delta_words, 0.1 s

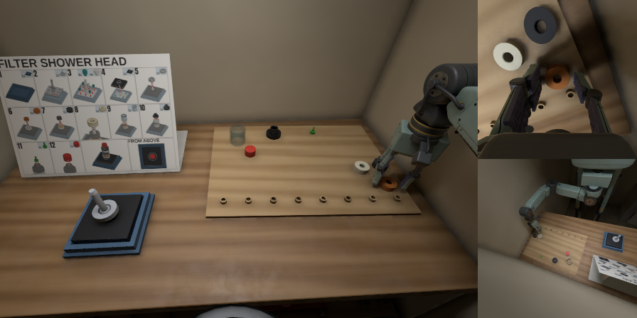R 378 425 379, 0 100 0, 89 0 -45, 49. Base. Head -3 43. Camera 463, 0 69 73, 100 0 0

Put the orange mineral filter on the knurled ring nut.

R down 8 tipaway 0
